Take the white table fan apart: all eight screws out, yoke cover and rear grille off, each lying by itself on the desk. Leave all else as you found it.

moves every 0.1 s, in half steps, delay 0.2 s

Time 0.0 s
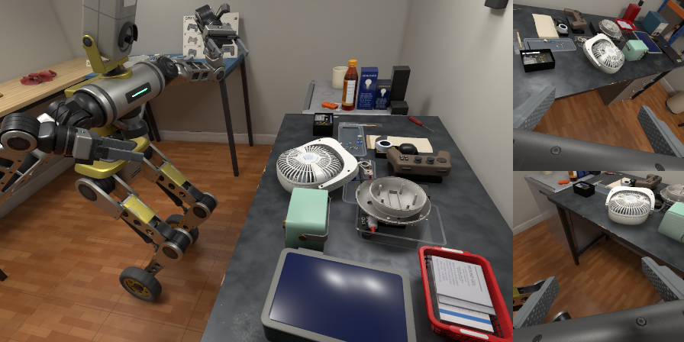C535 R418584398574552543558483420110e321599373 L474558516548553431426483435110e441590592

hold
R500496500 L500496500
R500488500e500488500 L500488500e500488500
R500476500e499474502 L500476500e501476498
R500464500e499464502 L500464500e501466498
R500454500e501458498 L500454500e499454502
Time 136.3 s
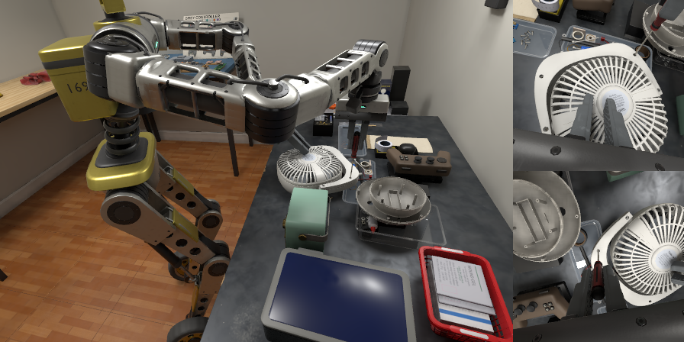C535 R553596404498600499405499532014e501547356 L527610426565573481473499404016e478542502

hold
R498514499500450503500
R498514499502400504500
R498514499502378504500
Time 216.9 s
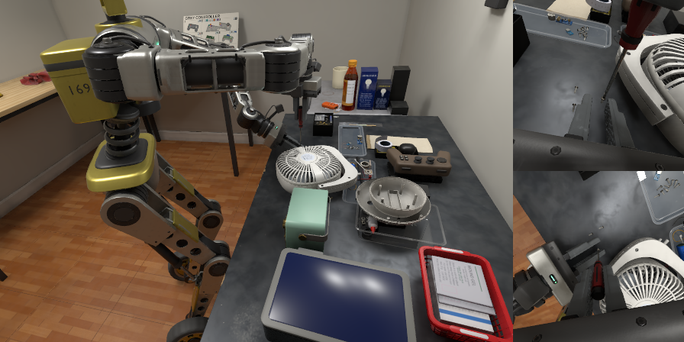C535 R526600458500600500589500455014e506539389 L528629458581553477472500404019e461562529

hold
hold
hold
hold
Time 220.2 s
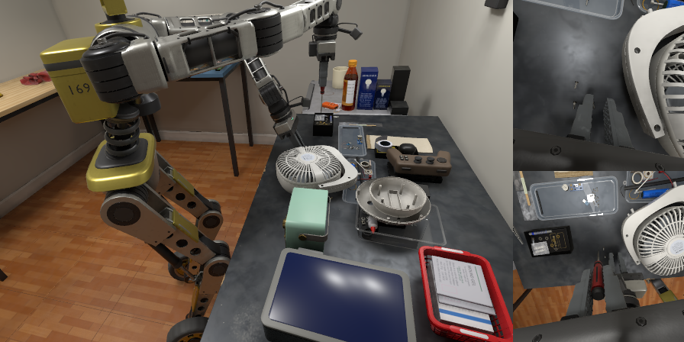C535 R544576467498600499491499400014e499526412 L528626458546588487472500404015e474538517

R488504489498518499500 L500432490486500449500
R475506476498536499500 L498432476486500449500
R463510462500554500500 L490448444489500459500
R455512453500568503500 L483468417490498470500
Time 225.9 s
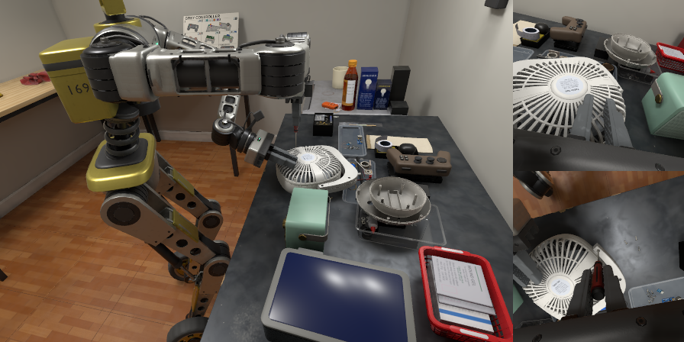C535 R521596445499600500515501599014e506536374 L517610412589539475472500404015e473564493

R499510502502378501500
R499508502502394501500
R500504500499476502500
R501500498499566502500
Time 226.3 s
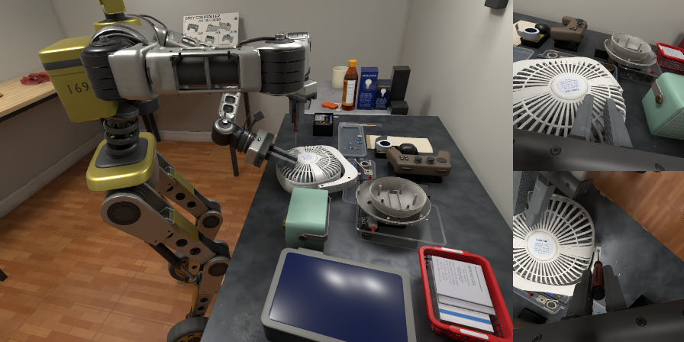C535 R521596445498600500433499574014e506535375 L517610412589539475472500404015e473563493

R501500498497610500500
R501500498497620500500
R501500498497620500500
R501500498499620502500
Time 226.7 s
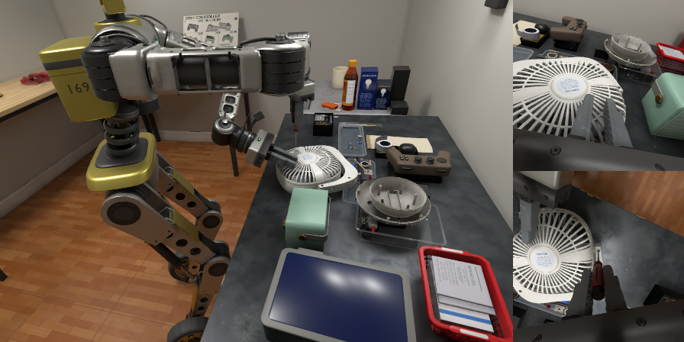C535 R521596445498600499473500596014e506535375 L517610412589539475472500404015e473563493

R501502498497622500500
R501502498497622500500
R500502500498622499500e502496501
R501502498498620499500 Le503500500
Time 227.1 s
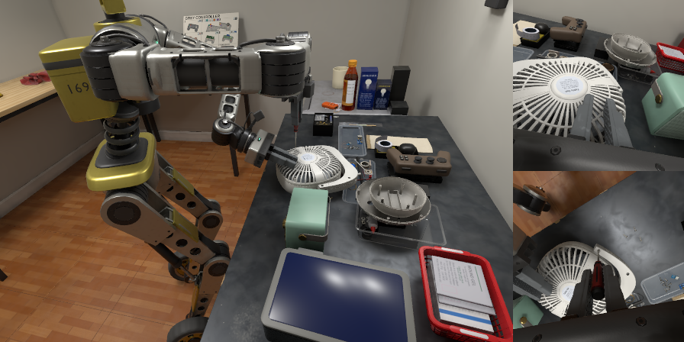C535 R521596444498600499558502581014e506536375 L517610412589539475472500404015e473563493

R501502498497620500500
R501502498497622500500
R500502500496622499500
R500502500496620499500
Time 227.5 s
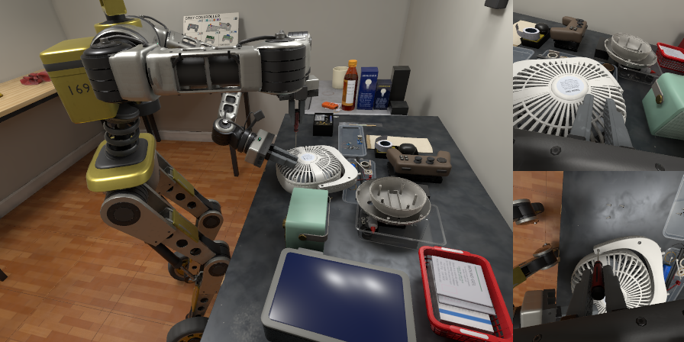C535 R521596444498600499600502505014e506534374 L517610412589539475472500404015e474563493

R499502502497620500500
R500502500498622499500
R502502501498622499500
R502502501497622500500
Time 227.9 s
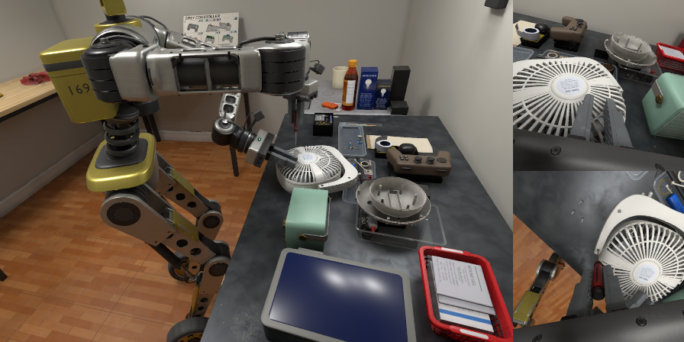C535 R520596444498600499567501425014e506535375 L517610412589539475472500404015e474563493

R502502501497622500500
R502500501497620500500
R502500501497620500500
R502502501497622500500
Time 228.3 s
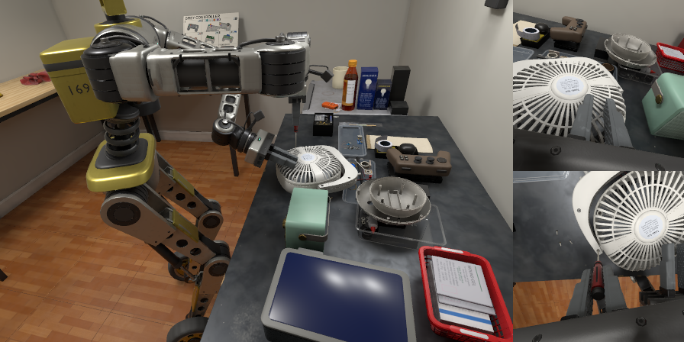C535 R520596445498600500483499402014e506535374 L517610412589539475472500404015e474563493

R503504502497622500500
R502506501497612500500
R500510500497570500500
R498514499500526500500
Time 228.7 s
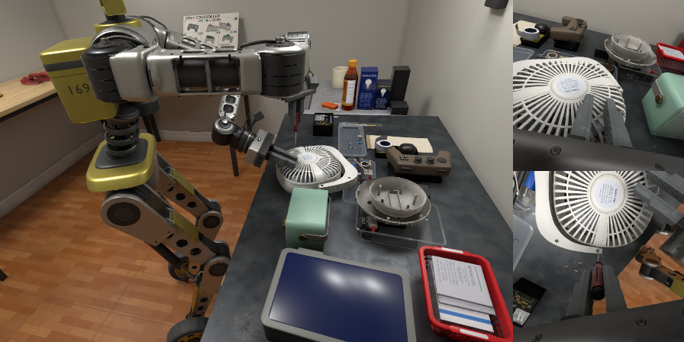C535 R521596445497600499413497451014e506536375 L517610412589539475472500404015e474563493

hold
hold
hold
R503508500
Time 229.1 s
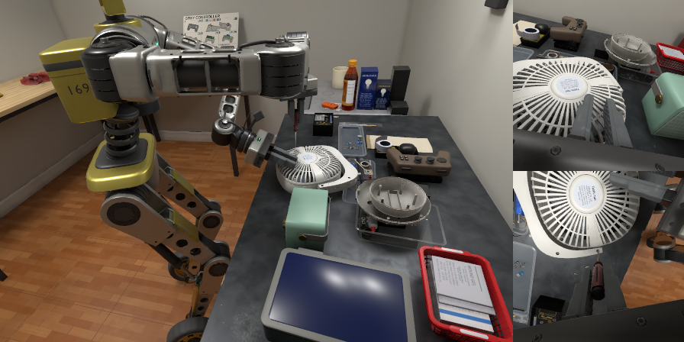C535 R521596445498600500404498471014e506536375 L517610412589539475472500404015e474563493

R504502501
hold
R502504501500492500500
R498506499500452500500
R497510498502410501500
